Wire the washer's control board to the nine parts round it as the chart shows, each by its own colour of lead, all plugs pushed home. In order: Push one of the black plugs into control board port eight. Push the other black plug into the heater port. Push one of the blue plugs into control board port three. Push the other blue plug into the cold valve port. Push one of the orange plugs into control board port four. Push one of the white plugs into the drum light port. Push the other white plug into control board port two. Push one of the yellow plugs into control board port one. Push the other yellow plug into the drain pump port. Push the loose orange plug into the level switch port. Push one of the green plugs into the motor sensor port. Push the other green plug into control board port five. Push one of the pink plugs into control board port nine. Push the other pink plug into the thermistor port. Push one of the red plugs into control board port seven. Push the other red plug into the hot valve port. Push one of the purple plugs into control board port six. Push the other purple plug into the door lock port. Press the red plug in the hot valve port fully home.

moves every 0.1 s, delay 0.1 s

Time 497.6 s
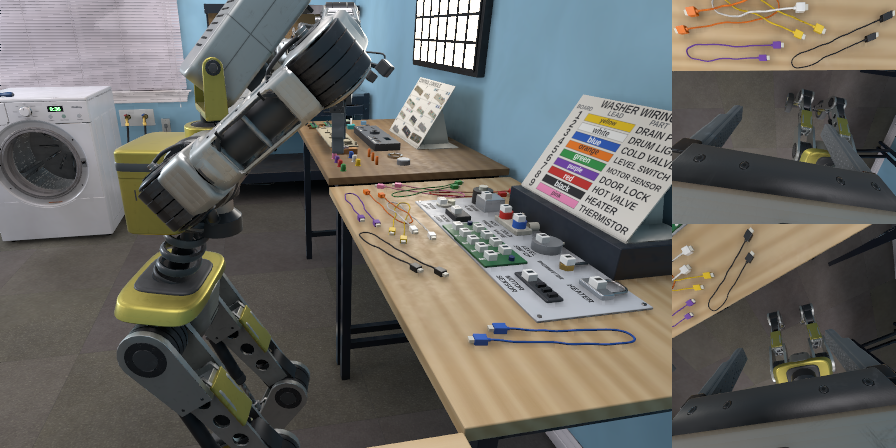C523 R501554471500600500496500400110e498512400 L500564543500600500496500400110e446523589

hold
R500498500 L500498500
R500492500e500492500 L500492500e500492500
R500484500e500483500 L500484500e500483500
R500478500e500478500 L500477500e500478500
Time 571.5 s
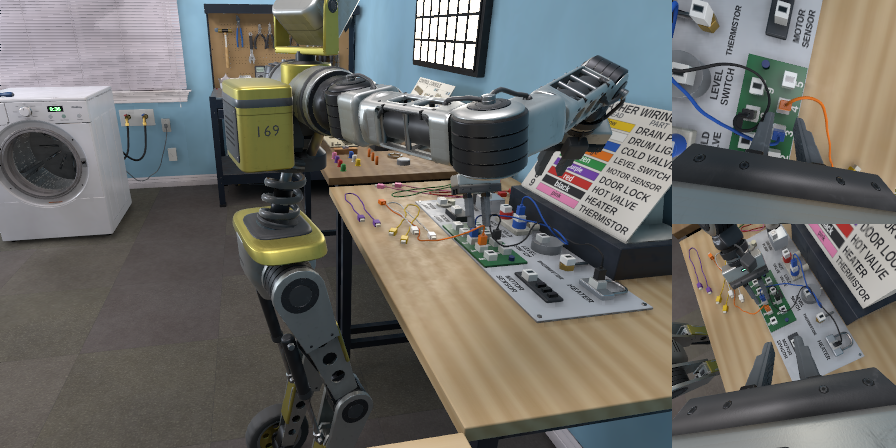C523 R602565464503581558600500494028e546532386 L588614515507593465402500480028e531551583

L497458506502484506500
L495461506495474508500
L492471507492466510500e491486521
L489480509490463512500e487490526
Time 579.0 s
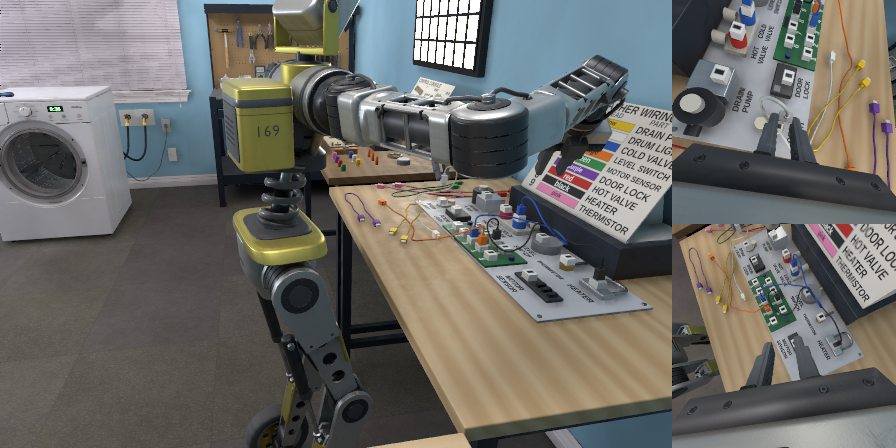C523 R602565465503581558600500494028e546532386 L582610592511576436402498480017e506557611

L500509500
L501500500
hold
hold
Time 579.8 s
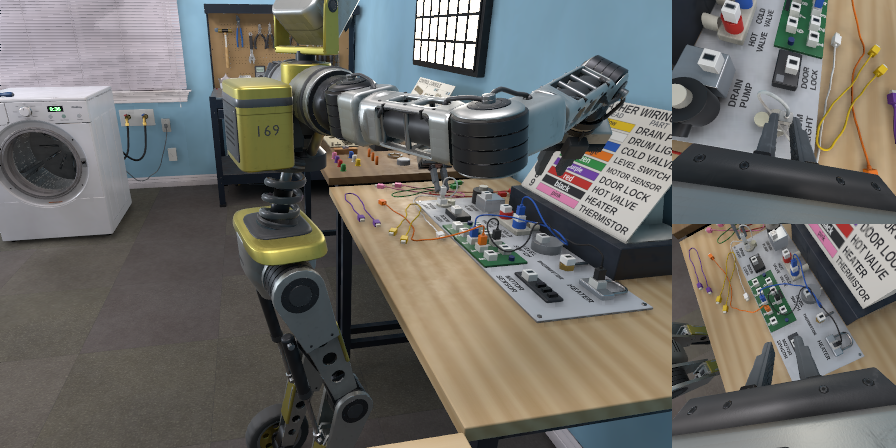C523 R602565465503581558600500494028e546532386 L582618592512576437402500481017e508559609

L500508500
L500509498501500500500
L500511497502500500500
L501514496502500501500
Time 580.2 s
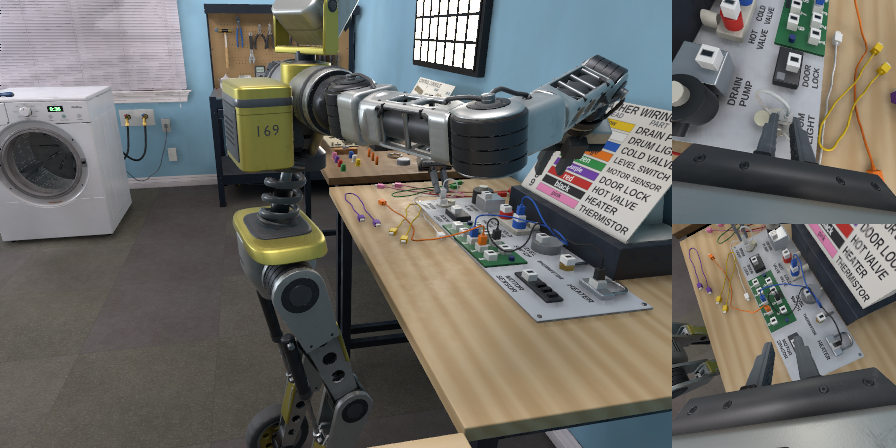C523 R602565465503581558600500494028e546532386 L582619592513576437402500481017e508560608

L501514496502500501500
L501511496
L500507497
L500502499499500500500
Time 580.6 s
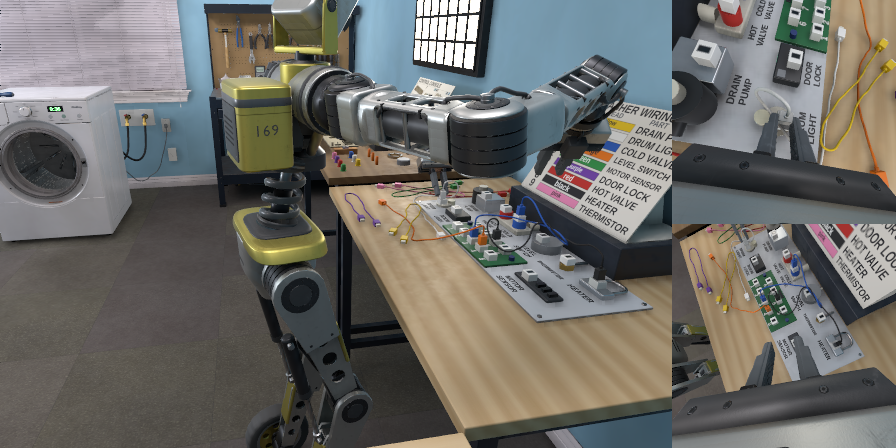C523 R601565464504581558600500494028e546532386 L582621592513577438402500481017e509560607

L500499499
L500499499499500500500
hold
hold
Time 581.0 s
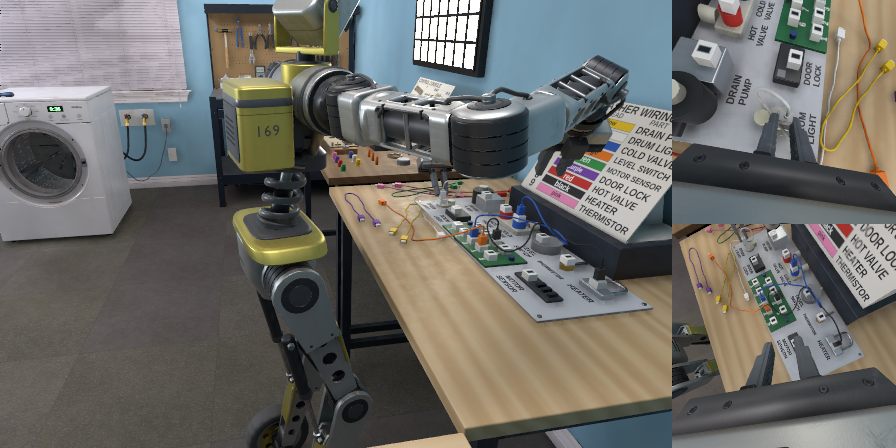C523 R602565465503581558600500494028e546532386 L582621592513577437402500481017e508561608

L500499499500500500511
hold
hold
hold
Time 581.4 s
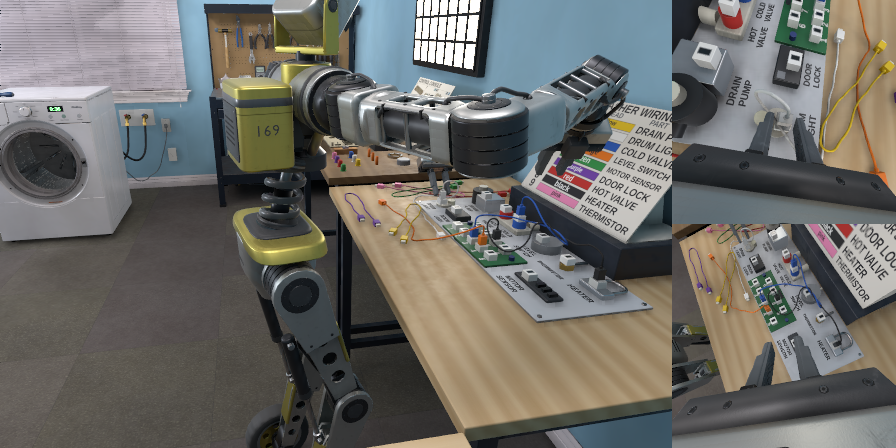C523 R602565464503581558600500494028e546532386 L583620592513577437402500481028e508560608

hold
L500500500500500500472
hold
hold
hold
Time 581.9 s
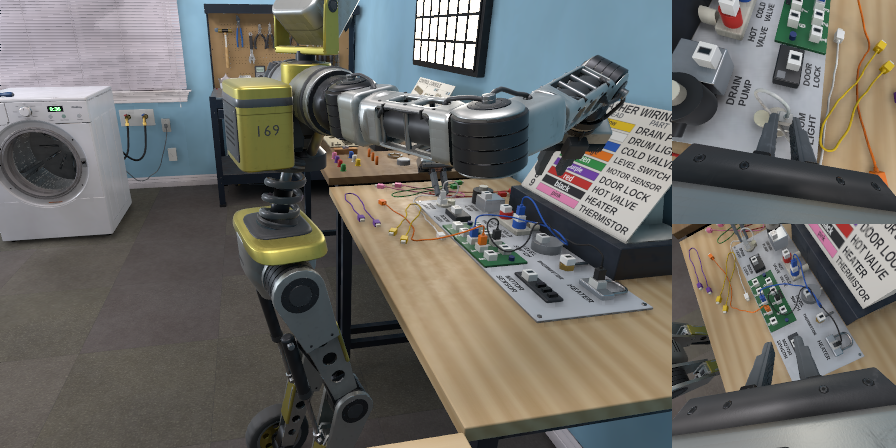C523 R602565465503581558600500494028e546532386 L582620592513577437402500481017e508560608

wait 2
L500497500
L500493500
L500490500
L500489500
L500494502
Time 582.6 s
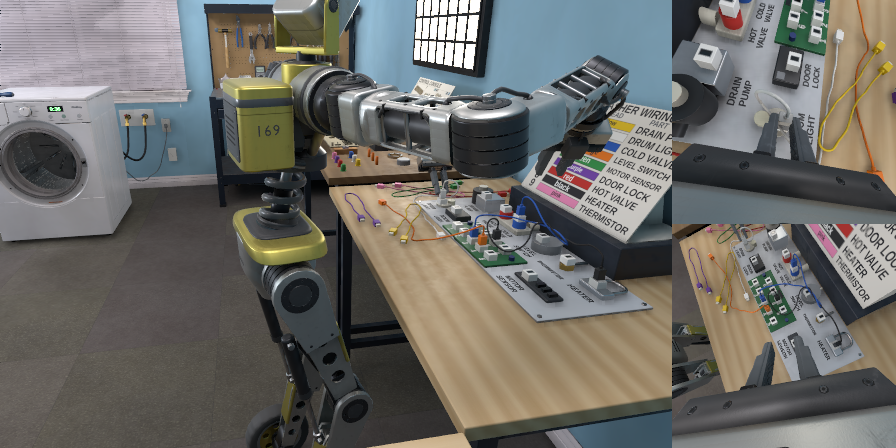C523 R602565465503581558600500494028e546532386 L582619592512577437402500481017e507560609

L500502504
L500503507
L500502510
L500500512
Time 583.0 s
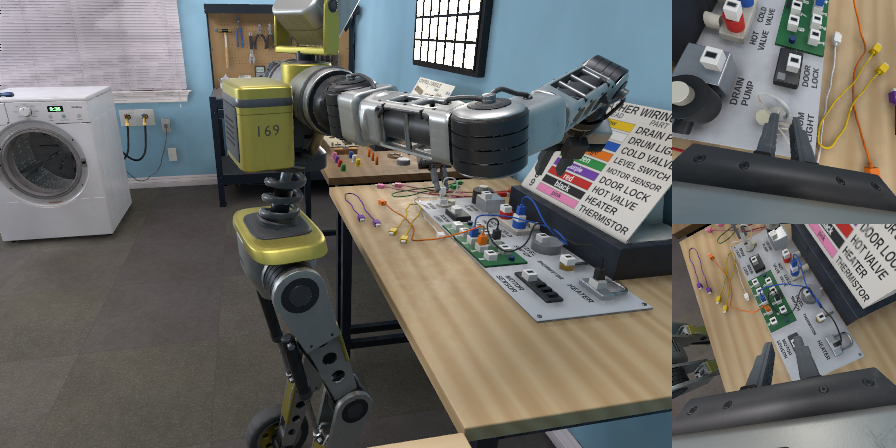C523 R602565465503581558600500494028e546532386 L582618594513577437402500481017e508559608

L500500510
L501500501
L500500491
L499500487
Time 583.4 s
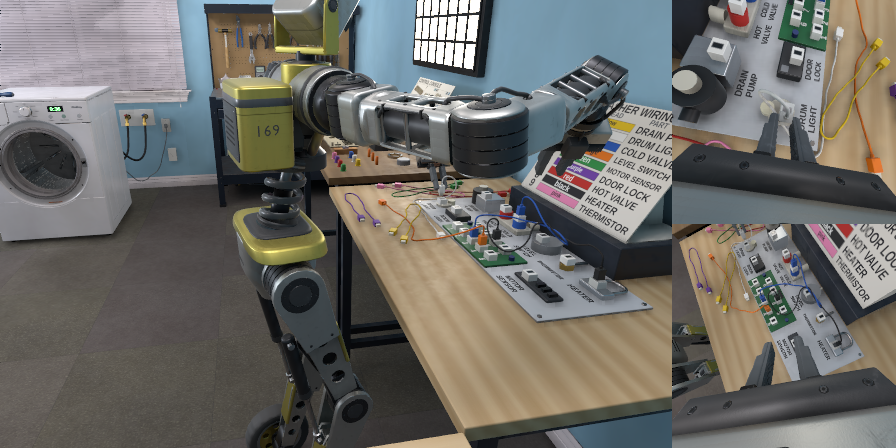C523 R602565465503581558600500494028e546532386 L583618597513577437402500481017e510559607

L499499487
L500499492
hold
hold
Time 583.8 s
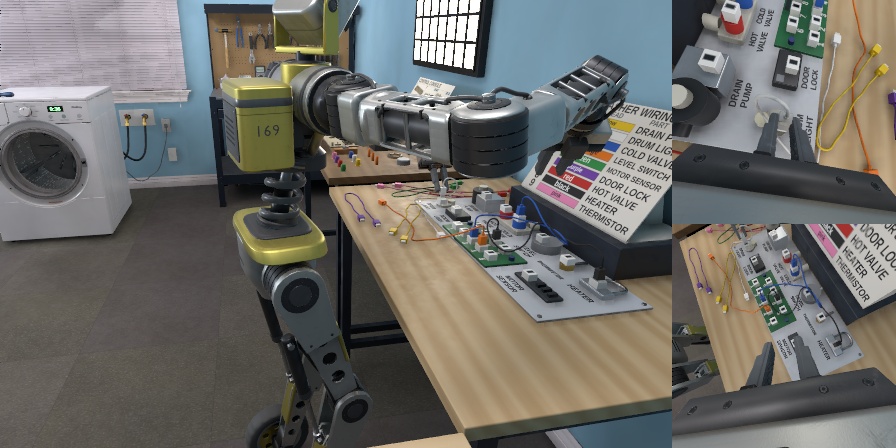C523 R602565465503581558600500494028e546532386 L582617592513577437402500481017e507560609

L500501499
L500502499
L500503500
L500505500
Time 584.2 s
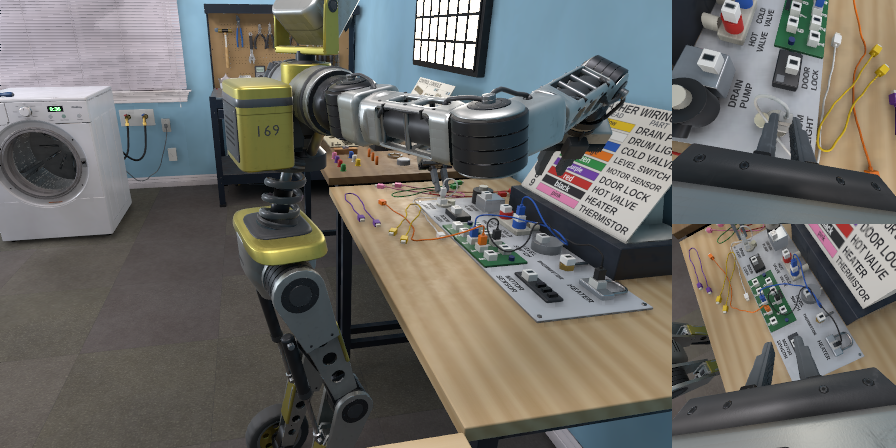C523 R602565465503581558600500494028e546532386 L582618592513577437402500481017e507560609

L500507499
L500509498501500501500
L500513497502500501500
L500515496502500501500
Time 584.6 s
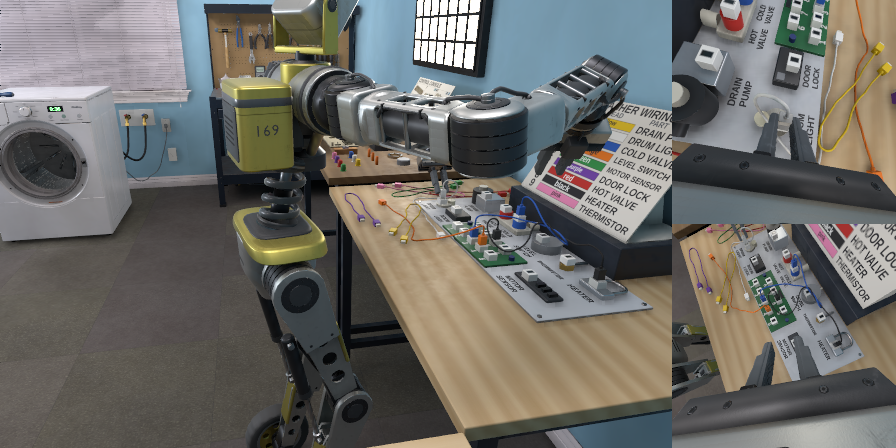C523 R602565465503581558600500494028e546532386 L582619592513577437402500480017e508560608

L500514496502500501500
L500509496
L500504498500501500500
L500500499499501500500
L500499500
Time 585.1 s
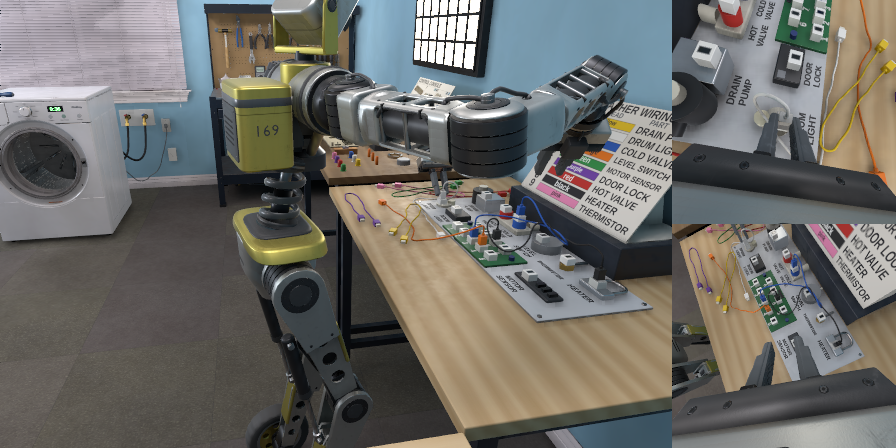C523 R602565464503581558600500494028e546532386 L582620592513577438402500480017e508561608

L500499499499500500500
hold
hold
L500499499500500500511
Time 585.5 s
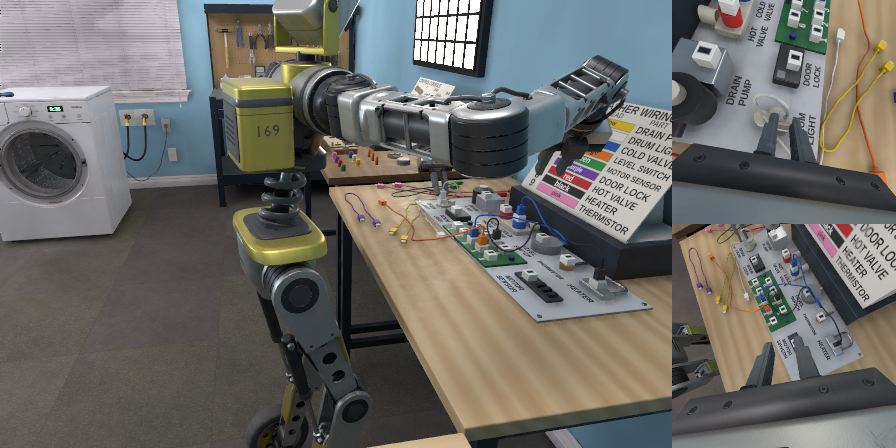C523 R602565465503581558600500494028e546532386 L582620592512577437402500481017e508561607

hold
hold
hold
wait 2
L497482515e499486508
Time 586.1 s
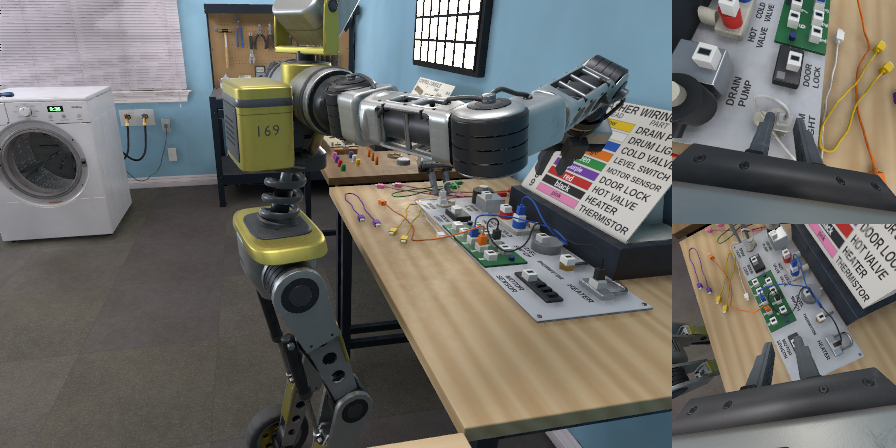C523 R602565465503581558600500494028e546532386 L582620592512577437402500481028e508561608

L495465528500499501500e497478512
L495464525498493506500
L496473513496486512500
L496477501495479518500
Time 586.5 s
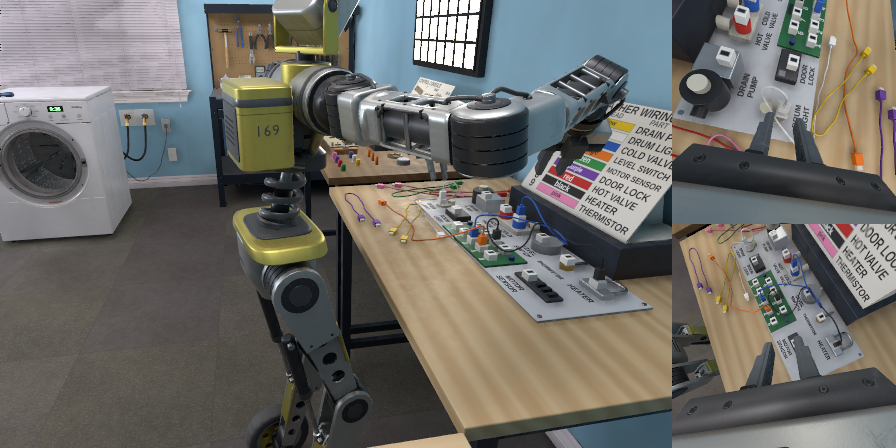C523 R602565465503581558600500494028e546532386 L581609600512577437403496476028e507555611

L495479491495474523500
L495482484494472526500
L495484478493471526500
L495486473494471526500e489494508
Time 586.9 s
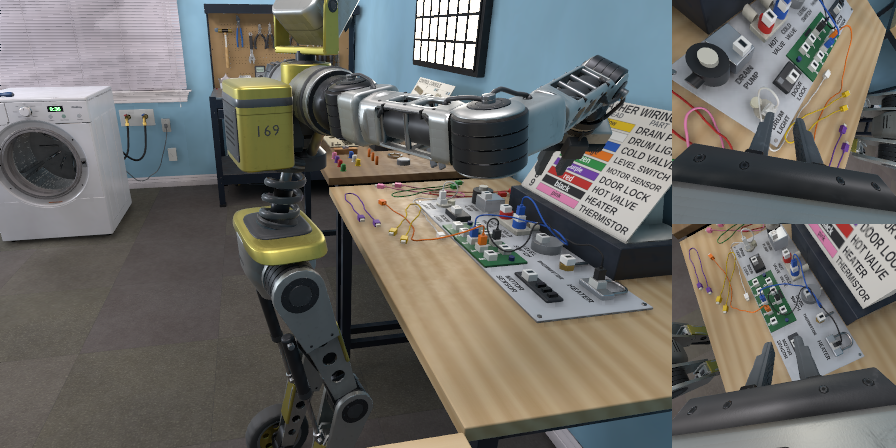C523 R602565465503581558600500494028e546532386 L579600597512575435424464445028e503551615

L494488470494471527500e490493507
L494490467493471527500e492494506
L494492466493472527500
L494493465494472527500
